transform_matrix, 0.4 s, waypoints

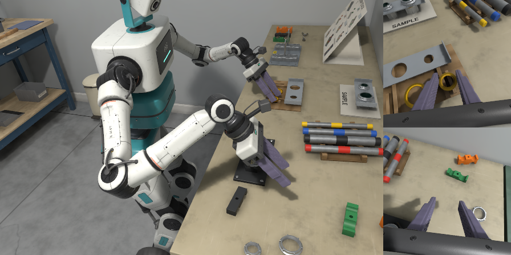R 539 -400 982, 63 -1 -78, -2 -100 0, 55. L 547 167 885, 58 -26 -77, -40 -92 0, 42. Base. Camera 455 -1020 1584, -19 79 -58, 98 17 -10
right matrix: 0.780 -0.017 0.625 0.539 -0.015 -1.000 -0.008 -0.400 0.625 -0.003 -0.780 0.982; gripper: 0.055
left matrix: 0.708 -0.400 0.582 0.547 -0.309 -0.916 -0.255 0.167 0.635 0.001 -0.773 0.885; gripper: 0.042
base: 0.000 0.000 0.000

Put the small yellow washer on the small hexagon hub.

right matrix: 0.780 -0.017 0.625 0.539 -0.015 -1.000 -0.008 -0.399 0.625 -0.003 -0.780 0.983
left matrix: 0.708 -0.400 0.582 0.547 -0.308 -0.917 -0.255 0.164 0.635 0.001 -0.772 0.918; gripper: 0.032
